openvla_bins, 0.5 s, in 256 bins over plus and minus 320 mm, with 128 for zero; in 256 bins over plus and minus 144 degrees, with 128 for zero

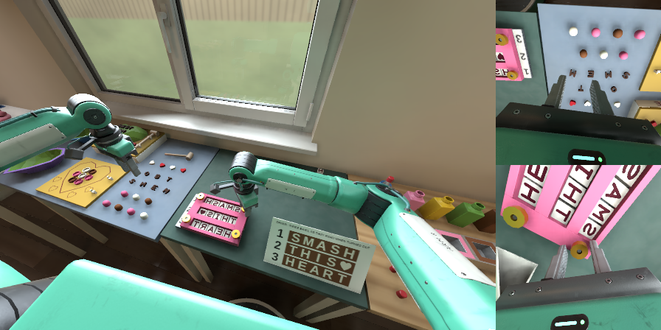R -11 160 609, 1 73 68, -41 -62 67, 37. L -392 17 556, 0 72 70, -90 -30 31, 40. Base. Camera 586, 0 -73 -69

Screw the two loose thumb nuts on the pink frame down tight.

136 116 115 128 127 128 93 128 128 128 128 128 128 93 128 128 128
